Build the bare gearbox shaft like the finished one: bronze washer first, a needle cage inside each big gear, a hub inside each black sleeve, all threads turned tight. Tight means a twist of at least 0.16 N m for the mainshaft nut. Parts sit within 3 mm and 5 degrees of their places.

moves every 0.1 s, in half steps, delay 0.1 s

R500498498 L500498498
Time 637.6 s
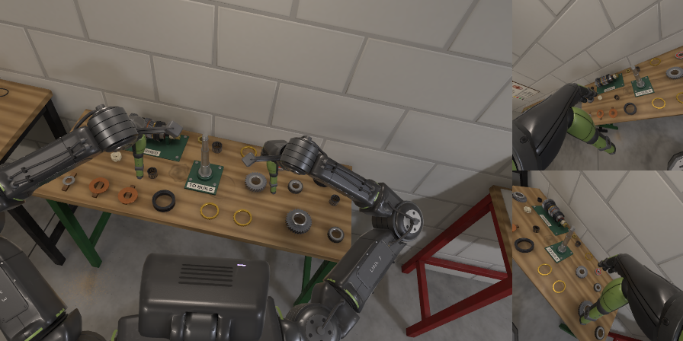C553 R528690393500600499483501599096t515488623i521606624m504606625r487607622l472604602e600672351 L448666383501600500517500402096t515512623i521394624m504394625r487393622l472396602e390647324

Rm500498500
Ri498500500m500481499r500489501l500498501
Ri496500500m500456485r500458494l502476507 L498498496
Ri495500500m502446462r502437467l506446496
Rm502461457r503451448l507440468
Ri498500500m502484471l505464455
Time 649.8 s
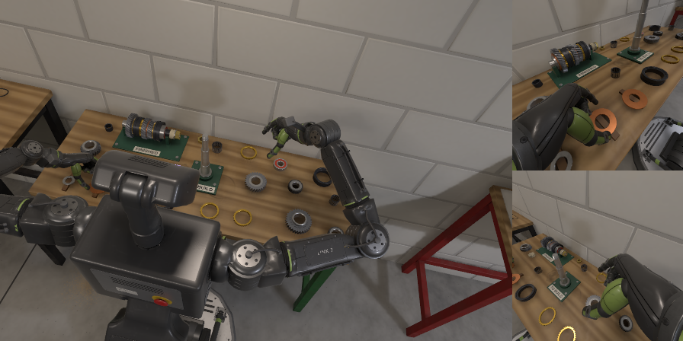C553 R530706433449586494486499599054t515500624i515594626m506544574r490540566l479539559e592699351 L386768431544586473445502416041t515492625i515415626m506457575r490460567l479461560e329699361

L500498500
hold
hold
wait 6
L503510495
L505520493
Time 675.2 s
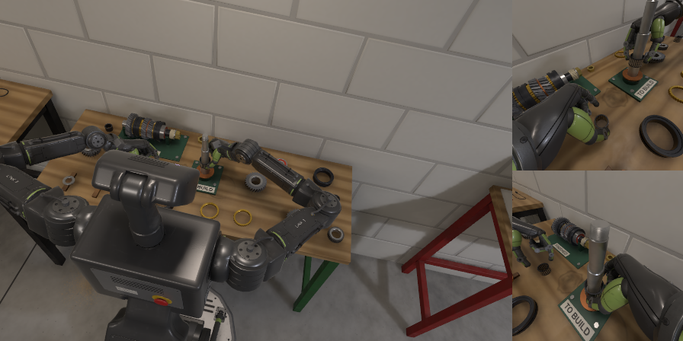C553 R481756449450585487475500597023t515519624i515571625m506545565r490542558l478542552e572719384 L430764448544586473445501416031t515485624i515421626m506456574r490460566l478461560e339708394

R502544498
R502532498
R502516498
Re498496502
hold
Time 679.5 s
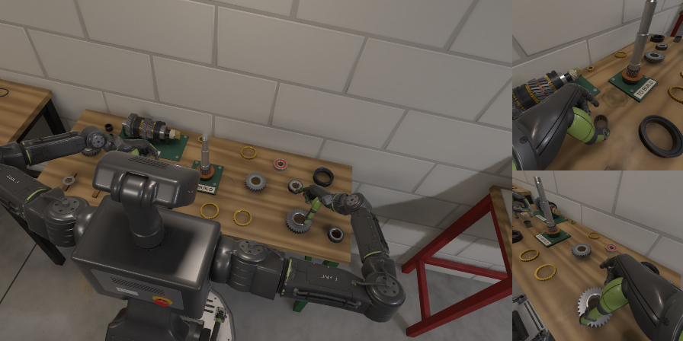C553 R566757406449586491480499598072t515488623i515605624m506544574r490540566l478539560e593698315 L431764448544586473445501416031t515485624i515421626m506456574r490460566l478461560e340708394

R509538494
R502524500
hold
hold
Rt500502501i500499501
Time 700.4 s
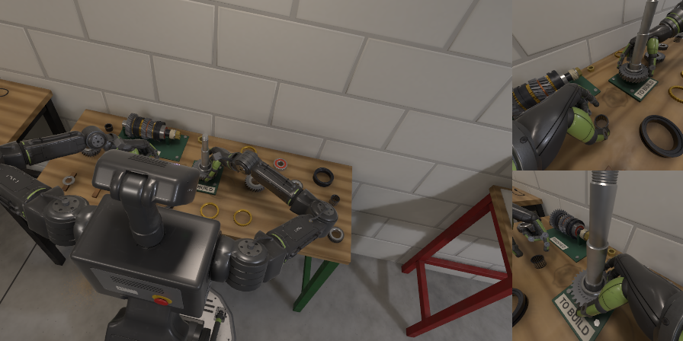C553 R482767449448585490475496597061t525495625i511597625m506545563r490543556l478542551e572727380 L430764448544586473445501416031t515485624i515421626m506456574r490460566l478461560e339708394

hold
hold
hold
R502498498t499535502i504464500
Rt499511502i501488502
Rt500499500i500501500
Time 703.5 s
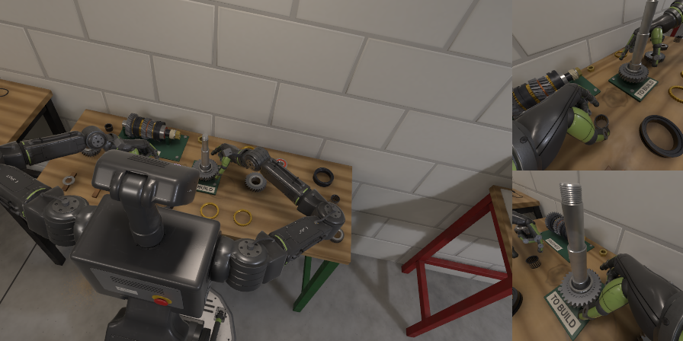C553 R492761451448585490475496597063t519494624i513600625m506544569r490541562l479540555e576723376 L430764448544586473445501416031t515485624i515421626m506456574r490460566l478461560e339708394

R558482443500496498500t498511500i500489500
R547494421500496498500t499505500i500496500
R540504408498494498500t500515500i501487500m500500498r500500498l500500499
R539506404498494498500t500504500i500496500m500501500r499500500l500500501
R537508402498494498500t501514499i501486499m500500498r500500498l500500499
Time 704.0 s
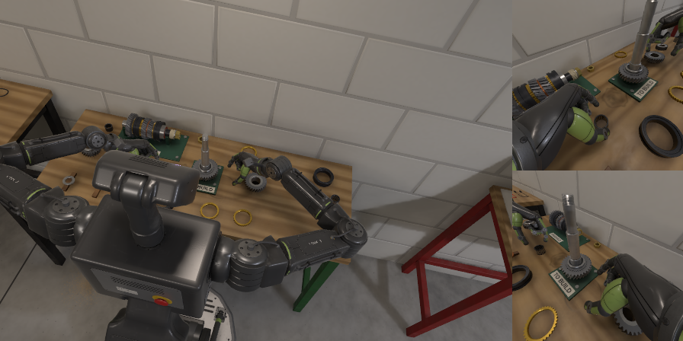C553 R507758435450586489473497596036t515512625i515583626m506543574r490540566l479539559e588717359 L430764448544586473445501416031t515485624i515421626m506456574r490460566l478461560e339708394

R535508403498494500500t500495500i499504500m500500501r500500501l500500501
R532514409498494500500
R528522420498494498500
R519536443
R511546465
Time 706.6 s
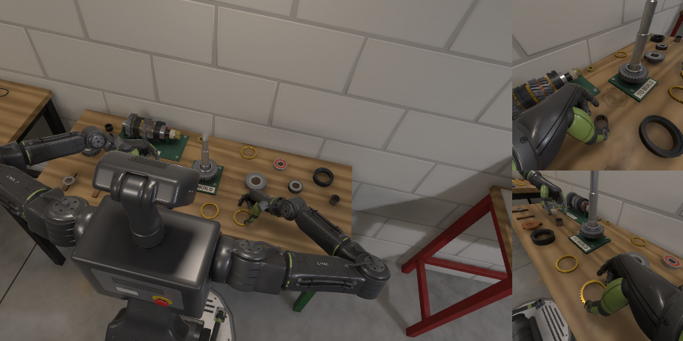C553 R518771406451586484467499594038t515510625i515583626m506543574r490540566l479539560e594711332 L431764448544586473445501416031t515485624i515421626m506456574r490460566l478461560e340708394

R502522498
R502528498
R502524498
R500512498
hold
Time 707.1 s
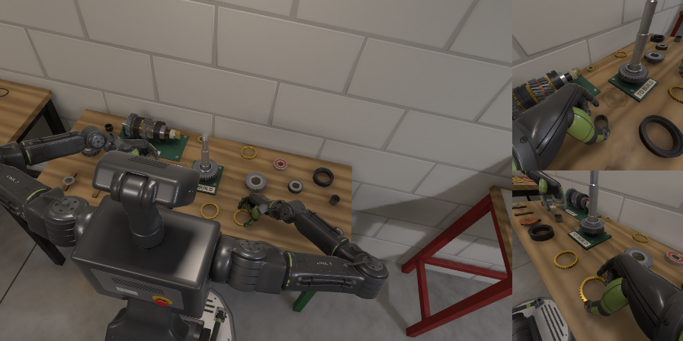C553 R518776406451586484467499594038t516510625i515583626m506543574r490540566l479539560e593713333 L431764448544586473445501416031t515485624i515421626m506456574r490460566l478461560e340708394

Rt499505500i501495500
hold
Ri500501500
hold
hold
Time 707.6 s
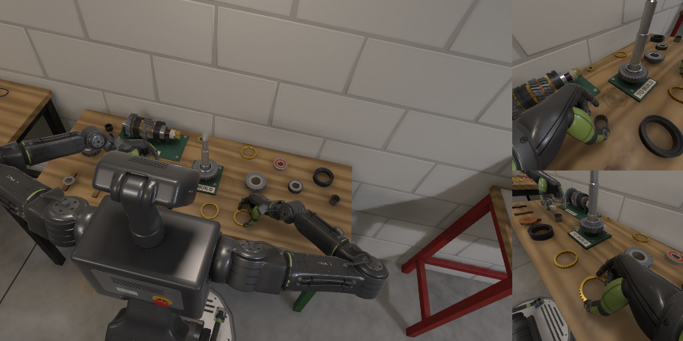C553 R518776406451586484467499594036t516511625i515582626m506543574r490540566l479539560e593713333 L431764448544586473445501416031t515485624i515421626m506456574r490460566l478461560e340708394

Rt499504500
Rt498505500i500494500
Rt499516498i501483498m500500497r500500497l500500498
Rt500527495i502473495l501500497
Rt500528493i503472493m500500497r500500497
Rm500500497r500500497l501501497
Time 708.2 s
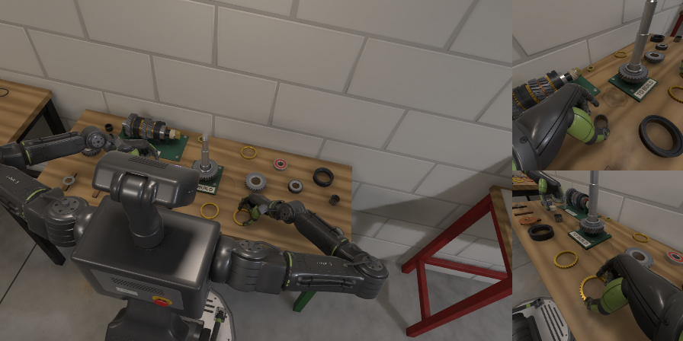C553 R518776406451586484467499594031t517515624i515579626m506544573r490540565l479539558e593713333 L431764448544586473445501416031t515485624i515421626m506456574r490460566l478461560e340708394

Rm500500497r500500497
Rm500500497r500500497l500500498
Rm500500497r500500497l500500498
hold
Rm500500497r500501497l500501498
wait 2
R500486498m500501498r500501499l500501499
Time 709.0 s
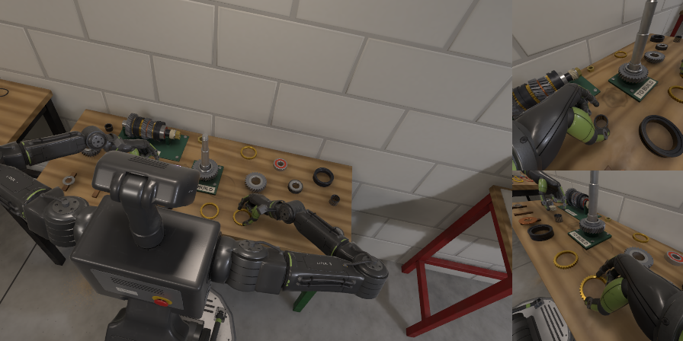C553 R518776406451586484467498594030t517516624i516579626m506544565r490541557l479541552e593713333 L431764448544586473445501416031t515485624i515421626m506456574r490460566l478461560e340708394

R500464498
R495432505
R488410513r499501499
R476400523e501482526
R467402536500502500500
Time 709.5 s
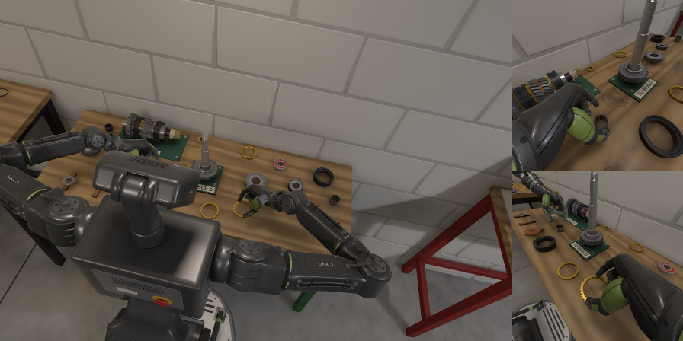C553 R517763407451586484467499595031t516516624i516579626m506545563r490542556l478542551e594710332 L431764448544586473445501416031t515485624i515421626m506456574r490460566l478461560e340708394

R462404543500504500500
R458406545
R458406545500504502500
R458406545
R458406545500504502500
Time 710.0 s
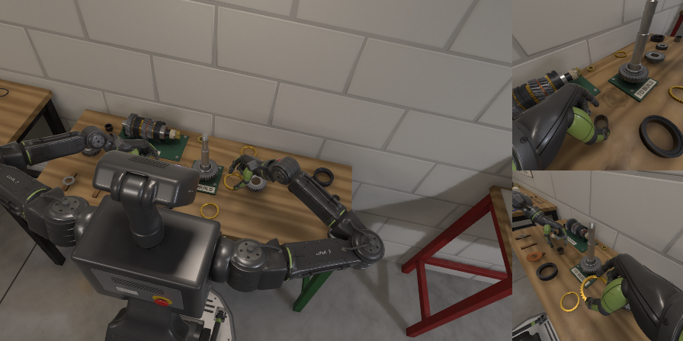C553 R507738419451586486470499595031t515516624i516579626m506545563r490542556l478542551e592708349 L431764448543586473445501416031t515485624i515421626m506456574r490460566l478461560e340708394

R458406545
R456410546500504500500
R455412550e462458582
R450424555500504500500e455456577
R445440561
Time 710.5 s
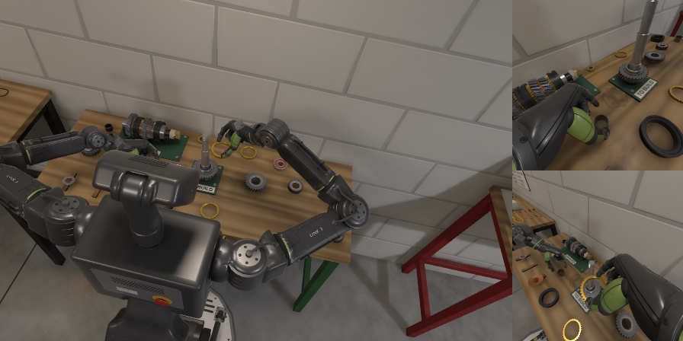C553 R495715432450586487473499596031t515516624i516579626m506545563r490542556l478542551e584701372 L431764448543586473445501416031t515485624i515421626m506456574r490460566l478461560e340708394

R444470563
R449494558502502502500
R466526542
R483548524
R493562508500502500500
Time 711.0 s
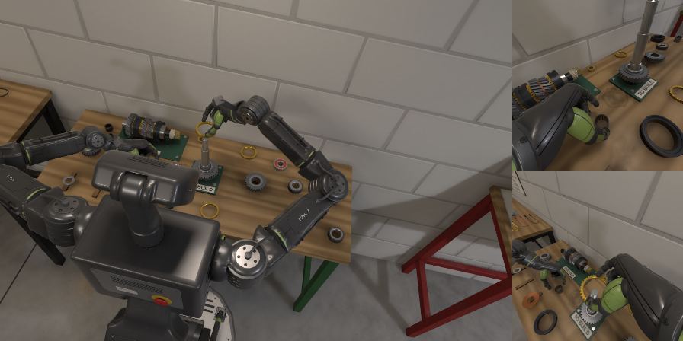C553 R481711449450586488475499597031t515516624i516579626m506545563r490542556l478542551e571696388 L430764448544586473445501416031t515485624i515421626m506456574r490460566l478461560e339708394

R500568500
R502574498
R502580498e510538488
R502580498e508536488
R504578497e506536489
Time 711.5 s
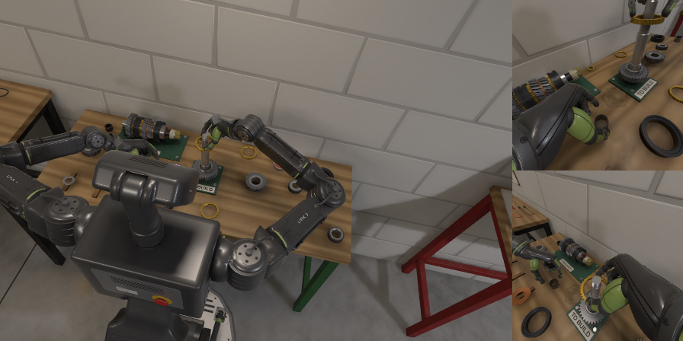C553 R481729449450586488475499597031t515516624i516579626m506545563r490542556l478542551e572706387 L430764448544586473445501416031t515485624i515421626m506456574r490460566l478461560e339708394

R502580498
R502578500
R502572500
R502564498
R502548498
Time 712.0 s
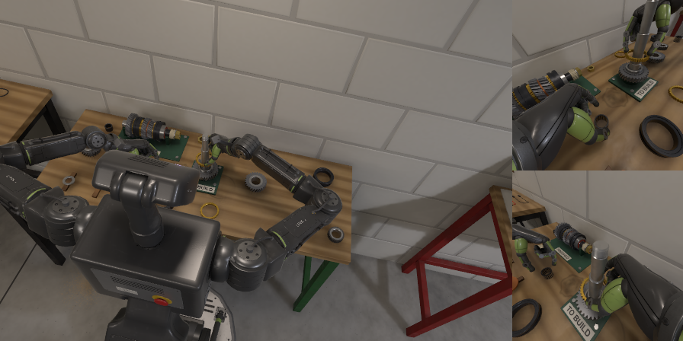C553 R481750449450586488475499597031t515516624i516579626m506545563r490542556l478542551e572717384 L430764448544586473445501416031t515485624i515421626m506456574r490460566l478461560e339708394

R502530498
R502512498
hold
hold
hold
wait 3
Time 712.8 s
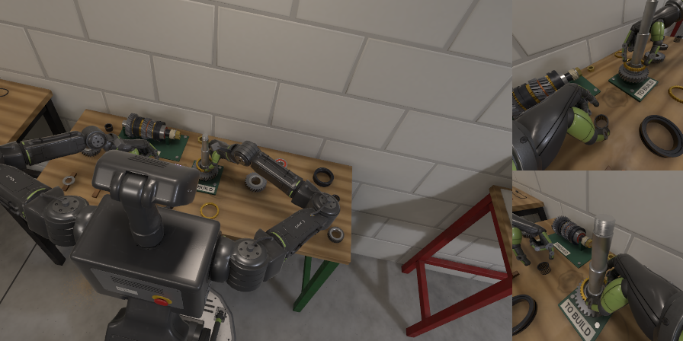C553 R481758449450586488475499597031t515516624i516579626m506545563r490542556l478542551e572721383 L430764448544586473445501416031t515485624i515421626m506456574r490460566l478461560e339708394

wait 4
R502500498
R501504496
R501508496
R502508498
R502508498
R500508498
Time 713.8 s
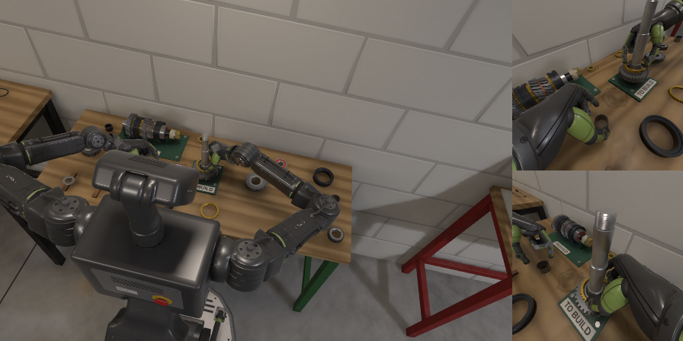C553 R481759449450586488475499597031t515516624i516579626m506545563r490542556l478542551e572721383 L430764448544586473445501416031t515485624i515421626m506456574r490460566l478461560e339708394

R500506498
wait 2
Rr500501500
Rt501519496i501480496m500500502r500500502l500499501
Rt500503500i500496500m500499507r500498506l501498503
Rt500492500i500507500m500499507l501498507
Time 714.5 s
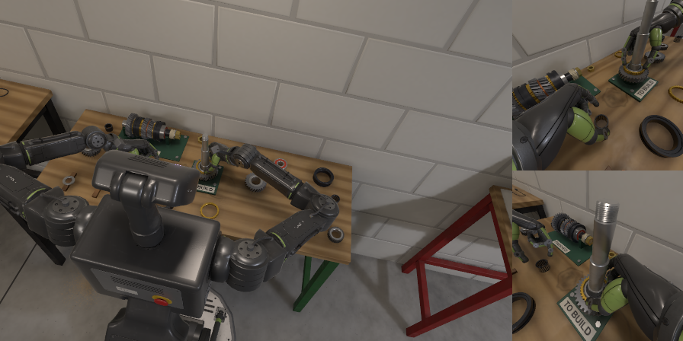C553 R481761449450586488475499597031t515516624i515579626m506545563r490543557l478541551e571722383 L430764448544586473445501416031t515485624i515421626m506456574r490460566l478461560e339708394

Rt500490500i500509500m500500506r500499507
Rt500489500m500500505
Rt500495500m500500504r500500502l500500502
Rt500499500r500500501
Rr500500501
Ri500499500
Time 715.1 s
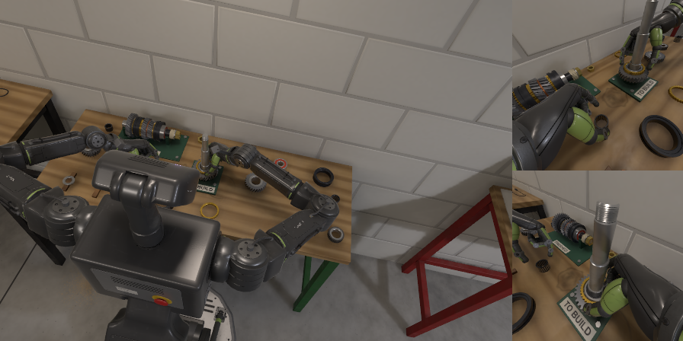C553 R481761449450586488475499597045t515505625i515588626m506544574r490540565l479539559e571722383 L430764448544586473445501416031t515485624i515421626m506456574r490460566l478461560e339708394

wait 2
R517488503
R536476507
R561462510500502500500e526468480
R580456510t500498500i500503500
R596458498500500500500
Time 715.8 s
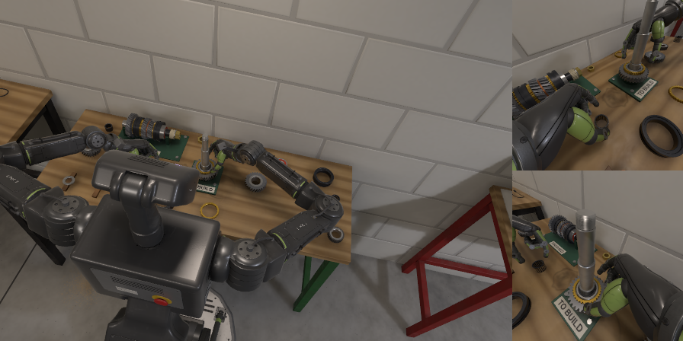C553 R488757450450586488476499597044t515506624i515587626m506544574r490540566l479539559e575719380 L430764448544586473445501416031t515485624i515421626m506456574r490460566l478461560e339708394

R605470482500498500500
R604484462
R600498448500496500500t500499500
R598506443
R598506443
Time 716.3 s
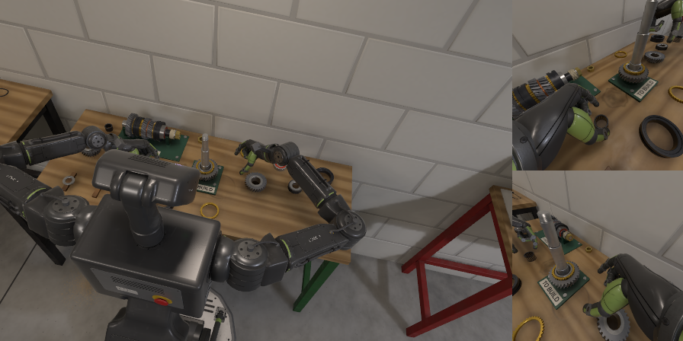C553 R514751445450586488474499597048t515504625i515590626m506544574r490540566l479539559e586714363 L431764448544586473445501416031t515485624i515421626m506456574r490460566l478461560e339708394

R598506441500498498500
R598508441500496498500
R596508443500496500500
R596506443
R596506443500496500500
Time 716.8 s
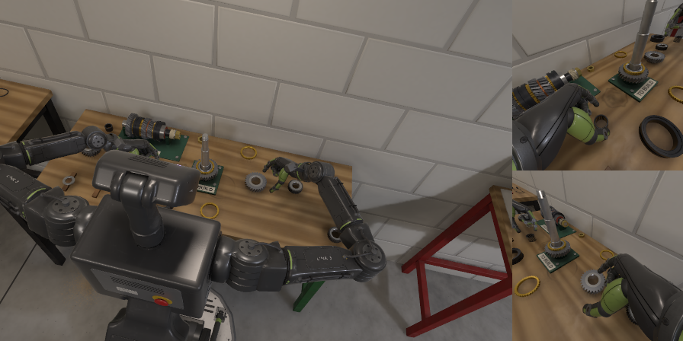C553 R538753431451586487473499596048t515504625i515590626m506544574r490540566l479539559e593711340 L431764448544586473445501416031t515485624i515421626m506456574r490460566l478461560e340708394

R596506443
R598506441
R596506441500496498500
R596506443
R596506443
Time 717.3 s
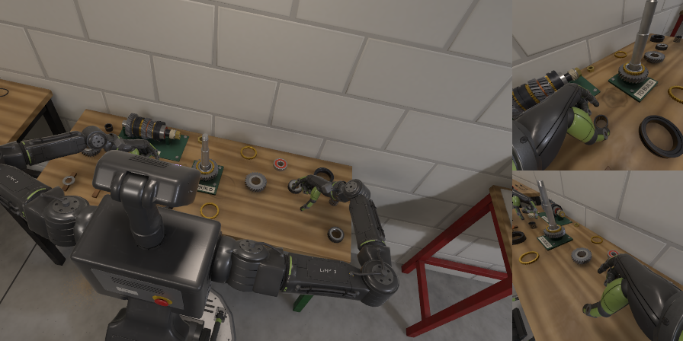C553 R566755414451586486470499595048t515503625i515590626m506544574r490540566l479539559e594704325 L431764448544586473445501416031t515485624i515421626m506456574r490460566l478461560e340708394

R596508443500498500500
R594508443500496500500
R590510444
R583518450
R562534463500498498500
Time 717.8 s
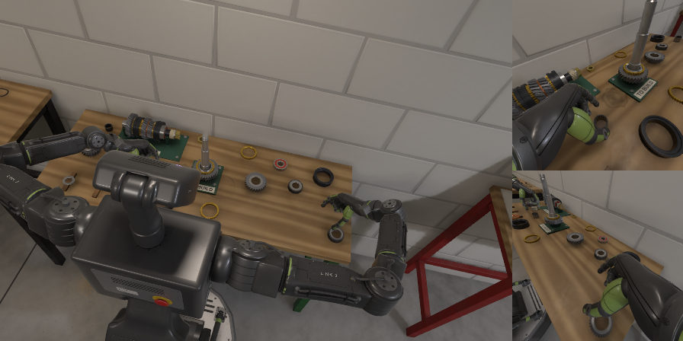C553 R592757399451586485468498595048t515503625i515590626m506544574r490540566l479539559e594701319 L431764448543586473445501416031t515485624i515421626m506456574r490460566l478461560e340708394

R538546476
R518544488
R505534497
R498518500
hold
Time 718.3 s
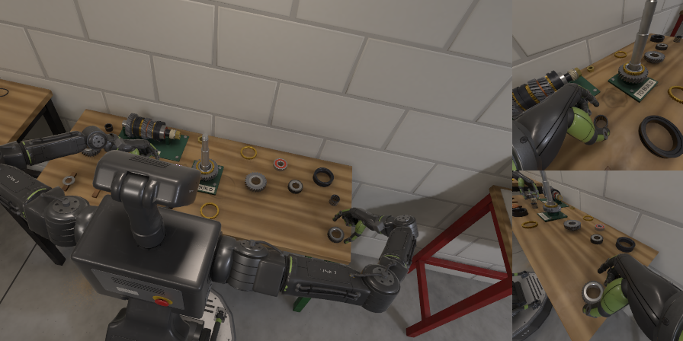C553 R602768393451586485467498595048t515503625i515590626m506544574r490540566l479539559e594704323 L431764448543586473445501416031t515485624i515421626m506456574r490460566l478461560e340708394

hold
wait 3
R496498501
hold
hold
hold
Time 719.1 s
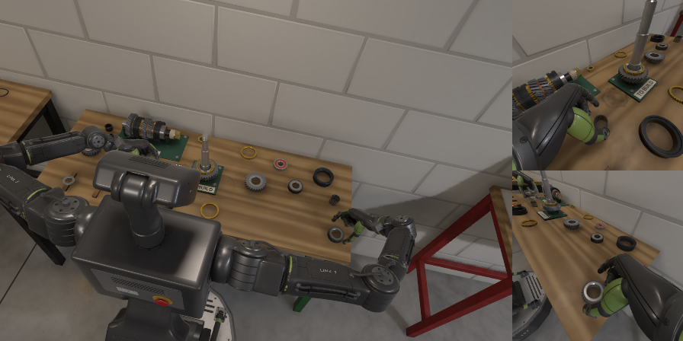C553 R602768393451586485467498594048t515503625i515590626m506544574r490540566l479539559e594704323 L431764448543586473445501416031t515485624i515421626m506456574r490460566l478461560e340708394

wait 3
R498506500
R496518503
R496528503
R498530500
R498526500
R498518500
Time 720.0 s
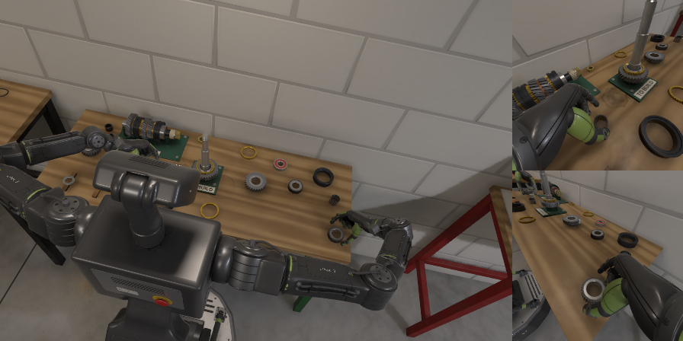C553 R602774394451586484467499594048t515503625i515590626m506544574r490540566l479539559e594707325 L431764448543586473445501416031t515485624i515421626m506456574r490460566l478461560e340708394

R498508498
hold
hold
R498498500t500504500i500496500
hold
Rt500504500i500496500
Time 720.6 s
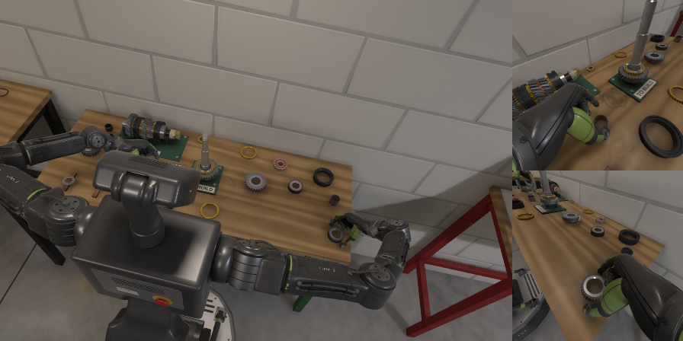C553 R602777394451586485467499595047t515504625i515589626m506544574r490540566l479539559e594708325 L431764448543586473445501416031t515485624i515421626m506456574r490460566l478461560e340708394

Rt500504500i500496500
Rt500504500i500496500
Rt500504500i500495500
Rt500504500i500495500
Rt500499500i500495500
Rt500503500
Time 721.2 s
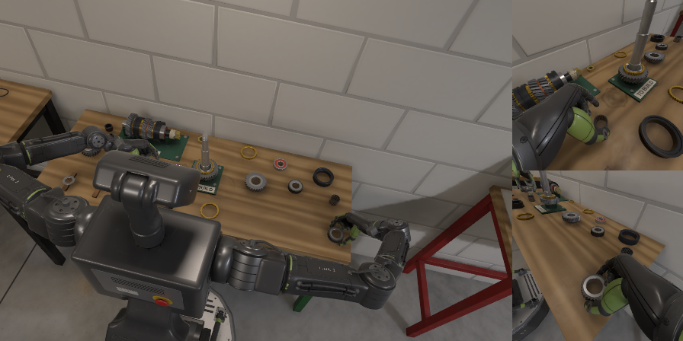C553 R602777394451586485467499595037t515510625i515580626m506544574r490540566l479539559e594708325 L431764448543586473445501416031t515485624i515421626m506456574r490460566l478461560e340708394

Rt500511499i501489499m500500498r500500498l500500498
Rt501520497i502483497m500500497r500500497l501500497
Rt501521497i502481496m500500497r500500497
Rt501523497i502479496m500500497r500500497l501501497
Rt501522497m500500497r500500497
Rm500500497r500500497l500500498
Rm500500497r500501497l500500498
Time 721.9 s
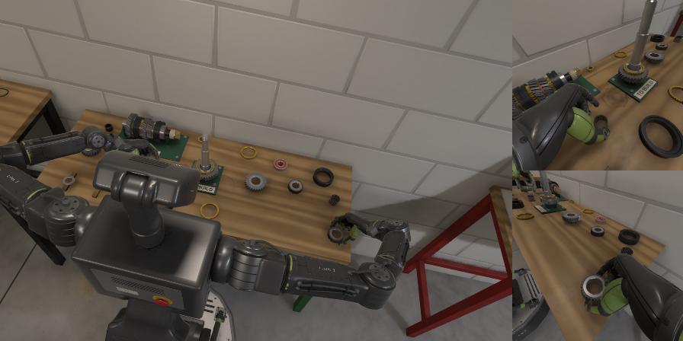C553 R602777394451586484467499595034t516512624i515579625m506544569r490540561l479540555e594708325 L431764448543586473445501416031t515485624i515421626m506456574r490460566l478461560e340708394

hold
R498494498m500500497r500501497l500501498
R498480498
R496460501m500500497r500501498l500501498
R485434507
R470416512
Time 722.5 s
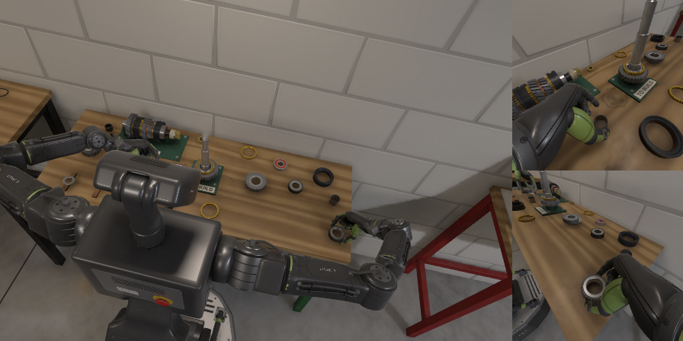C553 R601773394451586485467499595034t515512624i515579625m506544564r490542557l478541552e594706324 L431764448543586473445501416031t515485624i515421626m506456574r490460566l478461560e340708394

R446416524m500501499r500501499l500501500
R423430532
R412440539500502502500
R410446539
R409448542500502502500
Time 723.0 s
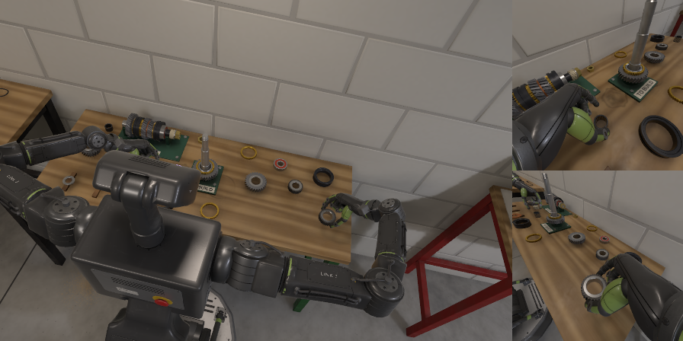C553 R586755401451586485468499595035t515512624i515579625m506545563r490543556l478542551e593699318 L431764448543586473445501416031t515485624i515421626m506456574r490460566l478461560e340708394

R409450542500502500500
R408450540500502500500
R408448540500504502500
R408448540
R411448541
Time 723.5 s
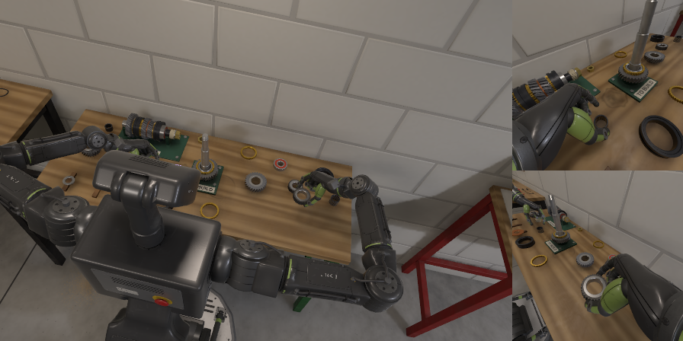C553 R562742412451586485470499595035t515512624i515579625m506545563r490543556l478542551e594701322 L431764448543586473445501416031t515485624i515421626m506456574r490460566l478461560e340708394

R411448541500502500500
R408450540e500516567
R408448540500502502500e497512572
R408448540500502502500
R410450539500504502500
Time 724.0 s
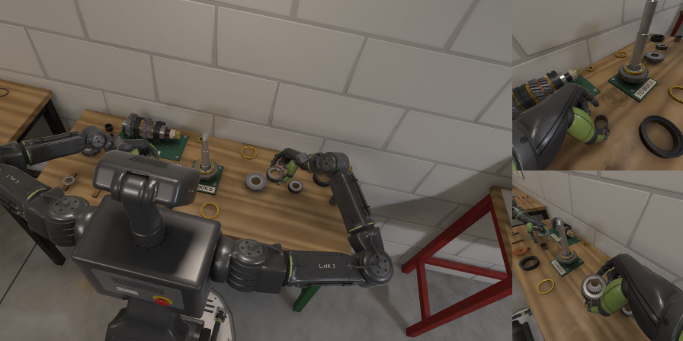C553 R540730422451586486471499596035t515512624i515579625m506545563r490543556l478542551e594707338 L431764448543586473445501416031t515485624i515421626m506456574r490460566l478461560e340708394

R410450539
R410450539
R408448540500502500500
R408450538
R408452538500502502500
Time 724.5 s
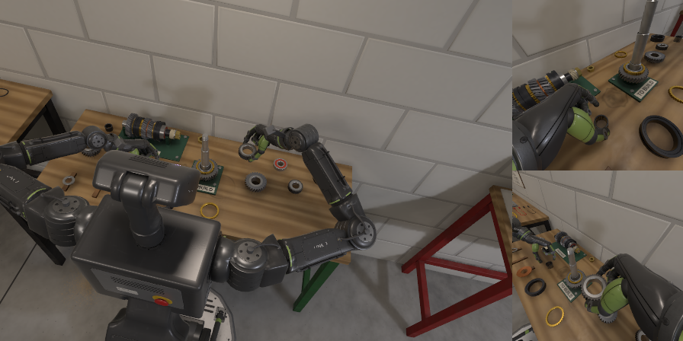C553 R514716435450586487473499596035t515512624i515579625m506545563r490543556l478542551e588707363 L431764448543586473445501416031t515485624i515421626m506456574r490460566l478461560e340708394

R406460540500504502500
R406470540t503522497
R414484538
R425502532e452488553
R449526521
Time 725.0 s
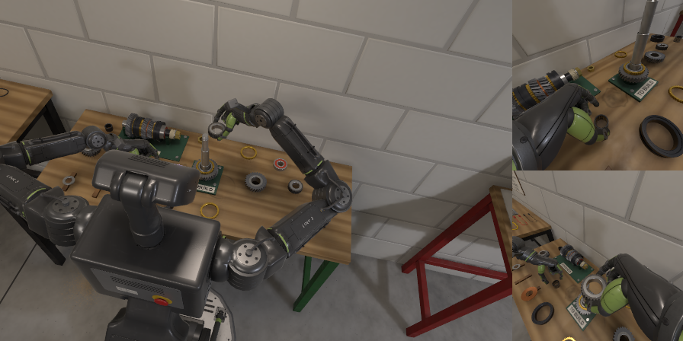C553 R489708446450586488475499597035t516512624i515579625m506545563r490543556l478542551e573702386 L430764448544586473445501416031t515485624i515421626m506456574r490460566l478461560e339708394

R472546512
R491564504500502502500
R500574500
R504582497
R502584498
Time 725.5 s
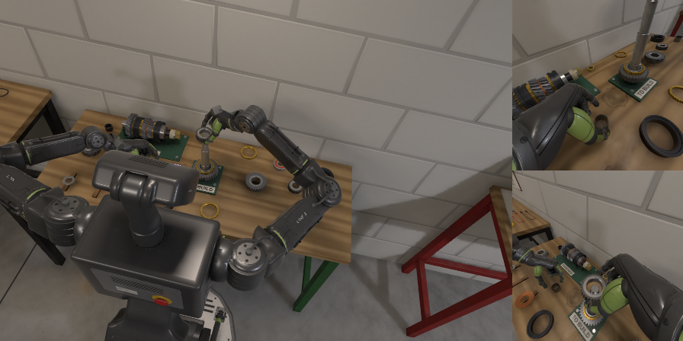C553 R481722450450586488475499597035t516512624i515579625m506545563r490543556l478542551e570708389 L430764448544586473445501416031t515485624i515421626m506456574r490460566l478461560e339708394

R502588498
R502586498e503538485
R504582497
R504574499
R502558500
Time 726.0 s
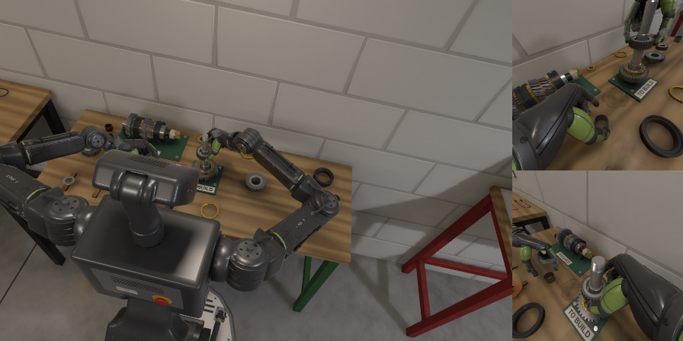C553 R481745450449585488475499597035t516512624i515579625m506545563r490543556l478542551e571720385 L430764448544586473445501416031t515485624i515421626m506456574r490460566l478461560e339708394

R502536498
R502514498
R502502498
hold
hold
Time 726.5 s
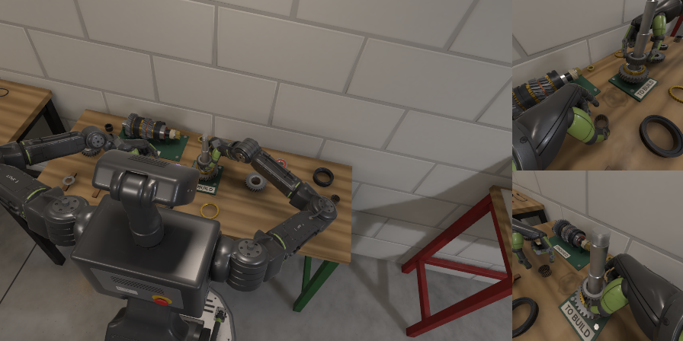C553 R481755450449585488475499597035t516512624i515578625m506545563r490543556l478542551e570725383 L430764448544586473445501416031t515485624i515421626m506456574r490460566l478461560e339708394

hold
hold
R504496497t501522496
R505498497
hold
hold
R502496498
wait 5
R502498498502500498500
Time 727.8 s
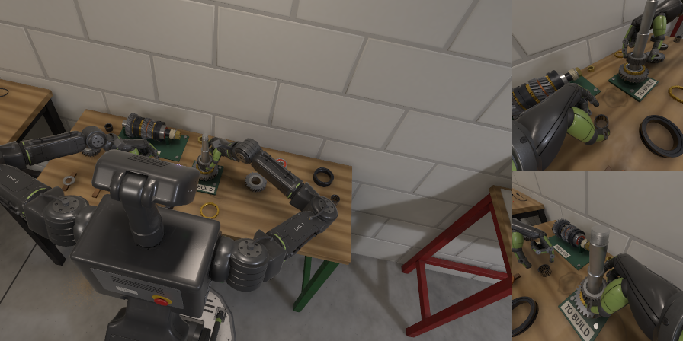C553 R481755449449585488475499597034t516512624i515579625m506545563r490543556l478542551e571725383 L430764448544586473445501416031t515485624i515421626m506456574r490460566l478461560e339708394

R501502496
R499508496
R500514498
R502518498
R502520498
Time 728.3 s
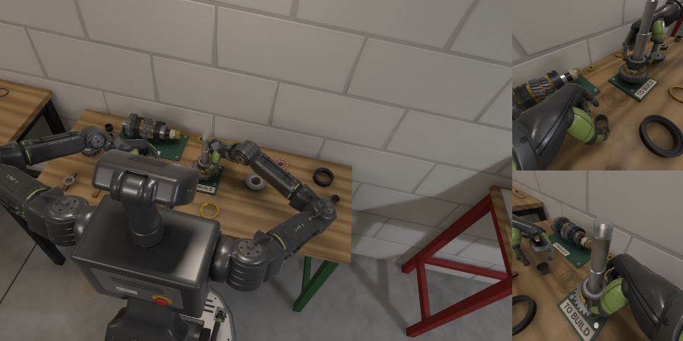C553 R481758449450586488475499597034t516512624i515579625m506545563r490543556l478542551e570726382 L430764448544586473445501416031t515485624i515421626m506456574r490460566l478461560e339708394

hold
R502502498
hold
hold
R502498498t500511499i501489499
Rt501500500i500499500
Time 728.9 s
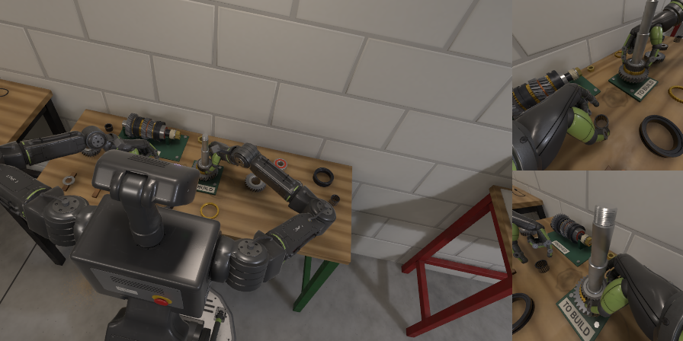C553 R481760449450586489475498597035t516512624i515579625m506545563r490543556l478542551e570727382 L430764448544586473445501416031t515485624i515421626m506456574r490460566l478461560e339708394

Rt500498500i500502500
Rt500496500i500504500
Rt500493500i500508500m500499503r500499502l500499501
Rt500495500m500499507r500497503l501498505
Rt499498500m500498507r500498506l500499503
Ri500501500m500500506r500499504l501499505
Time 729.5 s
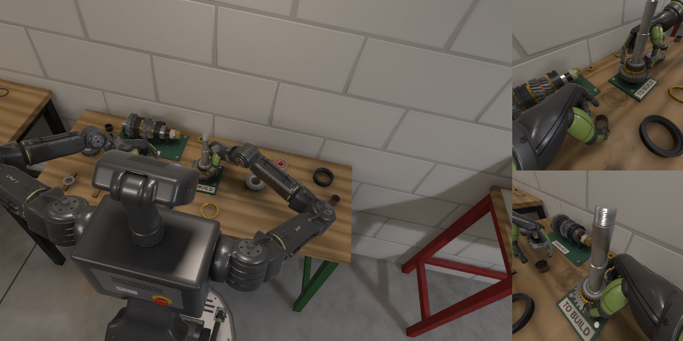C553 R481760449450586489475498597045t516505624i515587625m506544566r490541558l478541553e570727382 L430764448544586473445501416031t515485624i515421626m506456574r490460566l478461560e339708394

Rt500501500m500500505l501499504
Rr500500502
Rt500501500r500500502l500500502
Rr500500502
Rr500500502l500500501
R508494500r500500502
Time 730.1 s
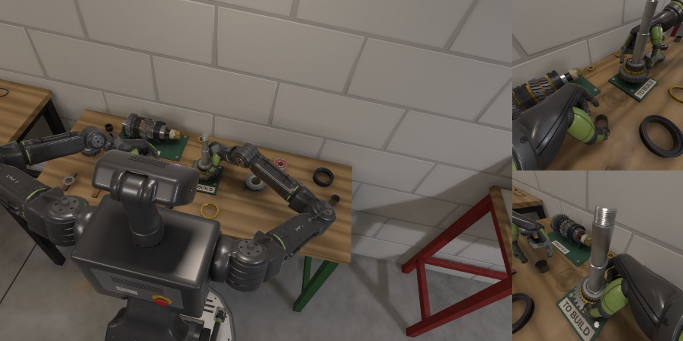C553 R481760449450586489475498597045t515505624i515588625m506543574r490540563l479540559e570727382 L430764448544586473445501416031t515485624i515421626m506456574r490460566l478461560e339708394

R523484503
R544472507
R566460511r500500501
R582456513500502500500t500488500i500512500e532468475
R595462513t500487500i500513500e536468466
